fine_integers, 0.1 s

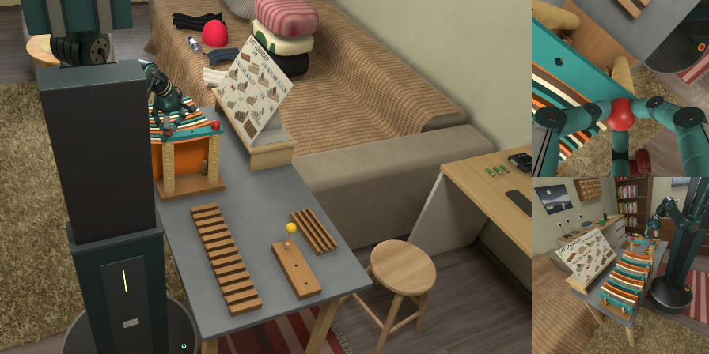R 269 -240 1069, 3 1 -100, -17 99 1, 25, tips 0 -20 152, 19 11 152, -19 11 152. Base. Camera -980 64 2014, 65 -37 -66, -40 -91 11
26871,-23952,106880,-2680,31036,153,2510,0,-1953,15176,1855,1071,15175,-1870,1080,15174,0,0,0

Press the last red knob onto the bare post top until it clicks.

26810,-23906,106485,-2679,31029,131,1007,0,-744,14642,321,209,14348,-337,218,14346,-12,0,2
